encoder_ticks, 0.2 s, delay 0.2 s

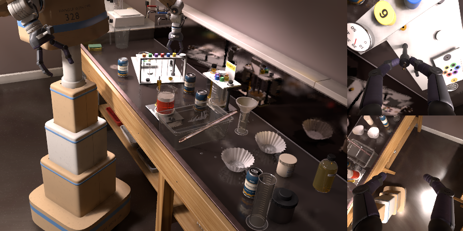R joints 102 80 -72 117 -84 3 -139, 415 -418 487, 54 17 -82, 3 -98 -18, 84, tips 0 -51 146, 0 50 146. L joints 69 83 -114 60 -48 19 93, 191 693 166, 0 0 -100, -95 -32 0, 19, tips 0 17 146, 0 -19 147. Torso joints 746. Base. Camera 1450 -1269 1059, -46 73 -50, 82 56 7
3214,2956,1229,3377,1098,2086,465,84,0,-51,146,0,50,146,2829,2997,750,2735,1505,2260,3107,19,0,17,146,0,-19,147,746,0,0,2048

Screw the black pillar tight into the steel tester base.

3214,2956,1229,3378,1098,2086,465,84,0,-51,146,0,50,146,2850,3013,761,2749,1475,2246,3092,3,0,-4,135,0,12,131,746,0,0,2048
